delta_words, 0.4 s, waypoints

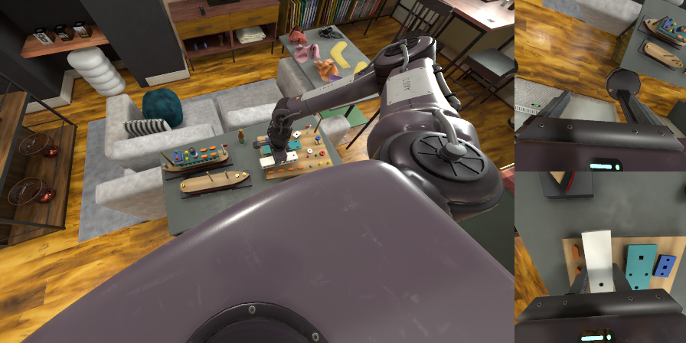R 84 692 385, 1 100 0, -25 0 97, 41. L -480 246 -11, 0 100 0, 85 0 52, 110. Base. Head -31 65. Camera 745, 0 90 43, 100 0 0

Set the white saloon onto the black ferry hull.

R left 79 up 71 near 28 cw 1 close 5 L near 1 tipaway 0 B500500500
